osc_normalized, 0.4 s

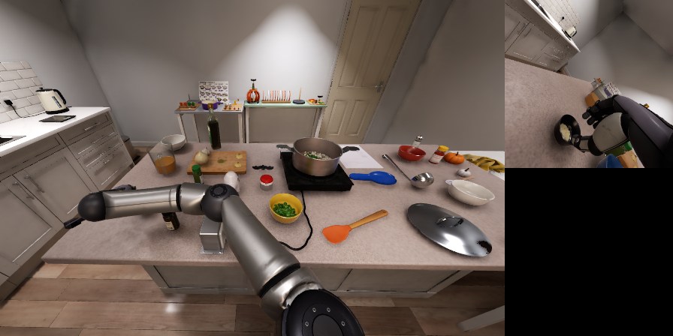R 700 -118 1024, 27 -16 -95, 82 -47 32, 30, tips 13 18 105, 18 60 105, 3 60 106, -10 61 102. Base. Head -51 35. Camera 107 -70 1468, 51 -64 -58, -78 -63 0

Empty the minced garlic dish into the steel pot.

[0.015, -0.013, -0.025, 0.003, 0.008, -0.029, 0.26, 0.000, 0.000, 0.000, 0.000, 0.000, 0.000, 0.000, 0.000, 0.000, 0.000, 0.000, 0.000, 0.000, 0.000, 0.000, 0.000, 0.000]
